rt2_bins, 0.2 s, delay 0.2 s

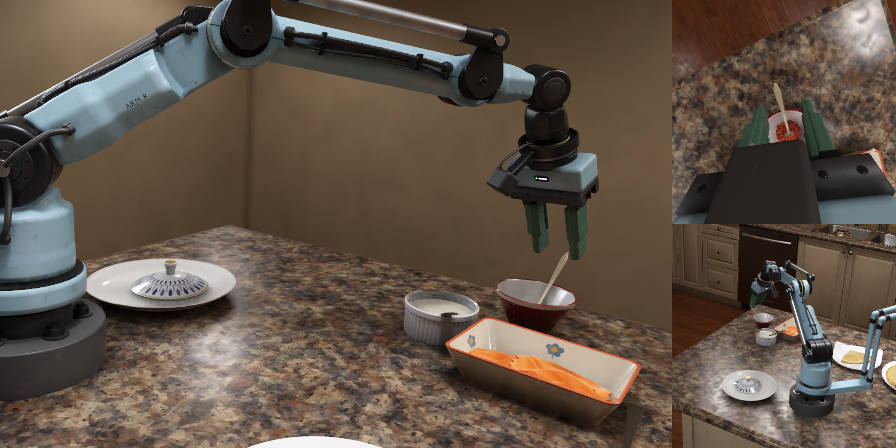R 637 37 119, 36 13 -92, 50 -86 8, 40. Camera 150 -626 309, 26 94 -24, 97 -24 8

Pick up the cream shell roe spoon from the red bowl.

0 131 131 123 128 128 128 173
